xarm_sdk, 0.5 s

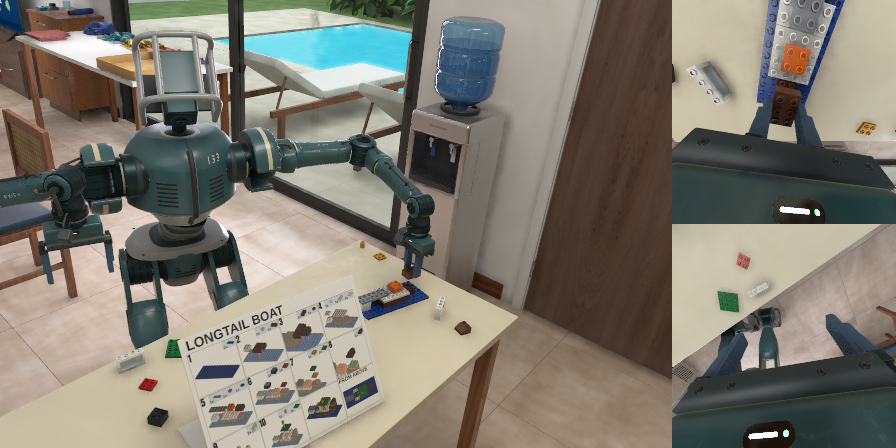R 332 -300 268, 0 1 -100, 0 -100 -1, 110. L 360 570 84, 0 0 -100, -99 -11 0, 30. Base. Camera 1513 -332 967, -78 43 -46, 46 89 6
right.set_servo_cartesian([331.9, -300.1, 268.3, -179.7, -0.2, 0.1])
right.set_gripper_position(850)
left.set_servo_cartesian([359.9, 569.8, 84.1, 179.9, 0.2, -83.9])
left.set_gripper_position(235)
base.move(0.0, 0.0, 0.0)

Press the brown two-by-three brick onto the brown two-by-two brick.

left.set_servo_cartesian([359.4, 571.0, 67.0, 179.8, 0.2, -84.3])
left.set_gripper_position(90)
